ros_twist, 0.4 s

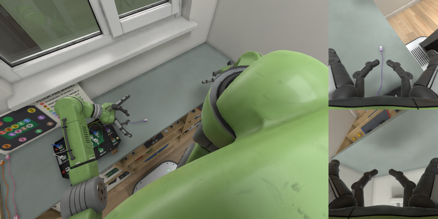R 323 -621 146, 44 -24 -87, 48 88 0, 126, tips 18 -98 131, 18 104 128, -18 21 146, -18 -22 147. L 427 -76 127, -23 -65 -73, -86 49 -16, 126, tips 18 98 131, 18 -104 128, -18 -16 147, -18 16 147. Base. Camera 85 -41 729, 39 -29 -87, -60 -80 0

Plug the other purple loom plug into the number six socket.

right_twist: {linear: {x: 0.000, y: 0.000, z: 0.000}, angular: {x: 0.00, y: 0.00, z: 0.00}}
right_gripper: {position: 0.126}
right_thumb: {thumb_x: 0.000, thumb_y: 0.000, thumb_z: 0.000}
right_index: {index_x: 0.000, index_y: 0.000, index_z: 0.000}
right_middle: {middle_x: 0.000, middle_y: 0.000, middle_z: 0.000}
right_ring: {ring_x: 0.000, ring_y: 0.000, ring_z: 0.000}
left_twist: {linear: {x: -0.002, y: -0.092, z: -0.117}, angular: {x: -0.39, y: 0.52, z: 0.39}}
left_gripper: {position: 0.126}
left_thumb: {thumb_x: 0.000, thumb_y: 0.000, thumb_z: 0.000}
left_index: {index_x: 0.000, index_y: 0.000, index_z: 0.000}
left_middle: {middle_x: 0.000, middle_y: 0.000, middle_z: 0.000}
left_ring: {ring_x: 0.000, ring_y: 0.000, ring_z: 0.000}
cmd_vel: {linear: {x: 0.000, y: 0.000}, angular: {z: 0.000}}
